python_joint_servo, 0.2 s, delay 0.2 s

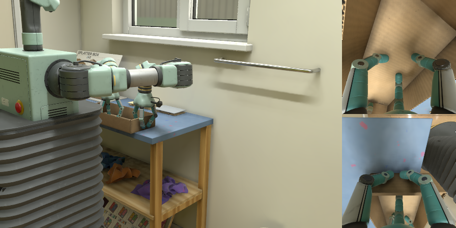R joints 91 25 -96 102 -119 98 77, 478 -68 24, 0 5 -100, -87 50 3, 28, tips 0 -22 146, 14 2 145, -26 16 147. L joints 74 35 -73 106 -146 125 84, 480 162 16, 1 1 -100, 50 87 1, 55, tips 0 39 146, 29 -17 145, -29 -17 145. Torso joints 261. Base. Camera -593 -1152 483, 73 63 -26, 66 -75 2
right.servo_j([1.592, 0.431, -1.681, 1.776, -2.082, 1.704, 1.347])
right.gripper.move(0.028)
right.move_thumb(0.000, -0.022, 0.146)
right.move_index(0.014, 0.002, 0.145)
right.move_middle(-0.026, 0.016, 0.147)
left.servo_j([1.291, 0.615, -1.275, 1.852, -2.541, 2.190, 1.461])
left.gripper.move(0.055)
left.move_thumb(0.000, 0.039, 0.146)
left.move_index(0.029, -0.017, 0.145)
left.move_middle(-0.029, -0.017, 0.145)
torso.move(0.261)
base.move(0.000, 0.000, 0.000)

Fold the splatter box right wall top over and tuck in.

right.servo_j([1.530, 0.524, -1.602, 1.814, -2.047, 1.607, 1.329])
right.gripper.move(0.015)
right.move_thumb(0.000, -0.023, 0.147)
right.move_index(0.007, 0.004, 0.146)
right.move_middle(-0.026, 0.015, 0.147)
left.servo_j([1.271, 0.615, -1.276, 1.844, -2.539, 2.175, 1.456])
left.gripper.move(0.063)
left.move_thumb(0.000, 0.040, 0.146)
left.move_index(0.034, -0.020, 0.147)
left.move_middle(-0.034, -0.020, 0.146)
